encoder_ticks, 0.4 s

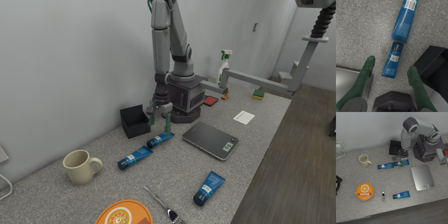R joints -19 42 145 7 -11 12, 272 89 96, 9 1 -100, 0 -100 0, 80. Camera 682 477 539, -64 -54 -54, -65 76 2
1830,2522,3693,2133,1918,2180,80

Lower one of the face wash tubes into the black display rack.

1819,2657,3713,2108,1744,2226,80
